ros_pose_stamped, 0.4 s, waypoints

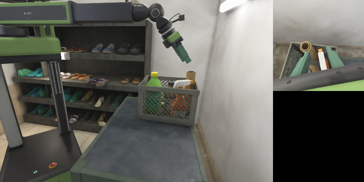R 660 701 337, 30 54 -78, 88 -48 0, 46. Camera 1139 105 425, -79 51 -33, 54 84 1
pose: {position: {x: 0.6598, y: 0.7014, z: 0.3374}, orientation: {x: -0.812, y: -0.482, z: -0.284, w: 0.167}}
gripper: {position: 0.0459}

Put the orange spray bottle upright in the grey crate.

pose: {position: {x: 0.6596, y: 0.7016, z: 0.3406}, orientation: {x: -0.813, y: -0.481, z: -0.282, w: 0.166}}
